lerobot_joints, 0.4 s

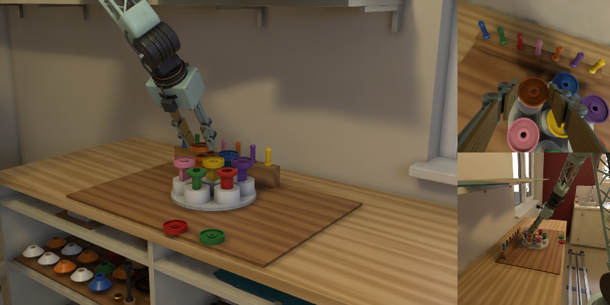R joints 57 22 120 57 40 -116, 549 -472 1036, 56 12 -82, 21 -98 0, 57. Torso joints 43. Base. Camera -573 -1493 1423, 75 61 -27, 63 -78 0
{"j1.pos": 57.3, "j2.pos": 22.1, "j3.pos": 120.0, "j4.pos": 57.3, "j5.pos": 39.7, "j6.pos": -115.6, "grip.pos": 33, "t1.pos": 43.0, "forward.pos": 0.0, "left.pos": 0.0, "turn_left.pos": 0.0}

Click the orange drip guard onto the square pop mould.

{"j1.pos": 57.3, "j2.pos": 23.4, "j3.pos": 120.9, "j4.pos": 59.7, "j5.pos": 38.6, "j6.pos": -118.6, "grip.pos": 27, "t1.pos": 42.9, "forward.pos": 0.0, "left.pos": 0.0, "turn_left.pos": 0.0}
